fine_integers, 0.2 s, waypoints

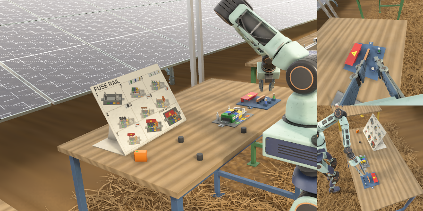R 415 -497 955, 35 -59 -73, -86 -51 0, 28. Base. Camera -370 1098 1491, 65 -69 -32, -74 -66 -8
41457,-49660,95450,22781,-12909,9057,2781,0,0,0

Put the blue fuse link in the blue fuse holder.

41461,-49558,95384,22744,-12886,9047,2782,-1,-2,0
